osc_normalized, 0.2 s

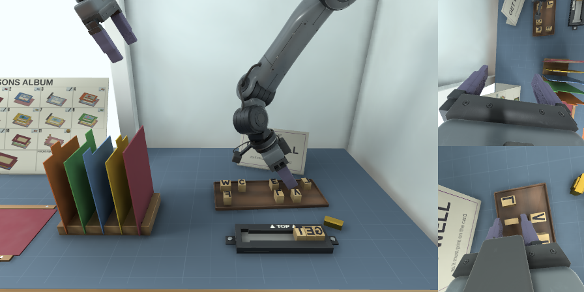R 199 -394 33, -11 -54 -84, -98 21 0, 42. L 372 2 372, 13 -45 -89, -88 36 -31, 94. Base. Camera -403 -20 442, 87 -25 -41, -28 -96 0

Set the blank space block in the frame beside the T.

[-0.002, -0.001, -0.001, 0.000, 0.000, 0.000, 0.26, 0.000, 0.000, 0.000, 0.000, 0.000, 0.000, -1.00, 0.000, 0.000, 0.000]
